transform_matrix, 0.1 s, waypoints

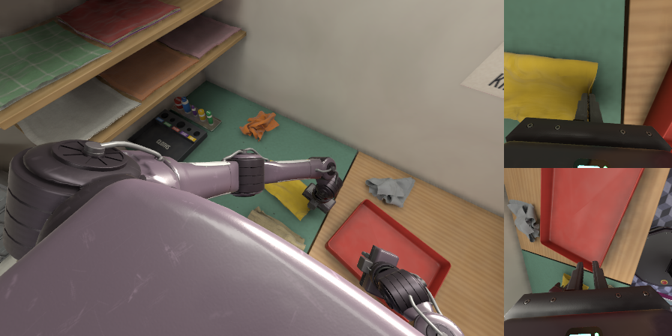R 366 -202 161, 42 8 -91, -89 -17 -42, 17. L 489 1 26, 1 3 -100, -16 -99 -3, 2. Base. Head 35 59. Camera 110 37 834, 42 29 -86, 57 -82 0
right matrix: 0.182 -0.890 0.417 0.366 -0.983 -0.165 0.075 -0.202 0.002 -0.424 -0.906 0.161; gripper: 0.017
left matrix: 0.987 -0.162 0.007 0.489 -0.162 -0.986 0.034 0.001 0.001 -0.034 -0.999 0.026; gripper: 0.002
base: 0.000 0.000 0.000
head: 0.608 1.037

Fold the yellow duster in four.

right matrix: 0.191 -0.886 0.422 0.365 -0.982 -0.173 0.082 -0.202 0.001 -0.430 -0.903 0.161
left matrix: 0.984 -0.177 0.008 0.489 -0.177 -0.984 0.031 0.003 0.002 -0.031 -1.000 0.032; gripper: 0.003
